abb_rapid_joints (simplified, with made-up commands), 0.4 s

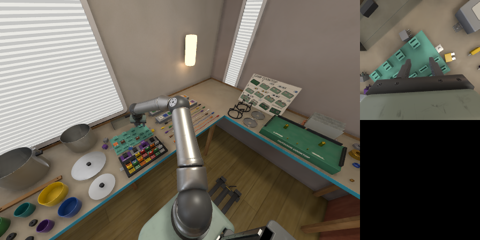R joints 37 66 53 79 -70 49 67, 720 -96 78, 30 -7 -95, -54 -83 -11, 48. Torso joints 535. Base. Camera -4 96 772, 56 -47 -68, -65 -76 0
MoveAbsJ [37.3,66.4,53.3,78.8,-70.0,49.4,67.0], v10, fine, tool0;
g_MoveTo 48.5;
Set_torso [535.3];
Set_base [0.0,0.0,0.0];

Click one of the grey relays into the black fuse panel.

MoveAbsJ [29.5,76.4,54.8,57.7,-73.5,49.6,40.4], v300, fine, tool0;
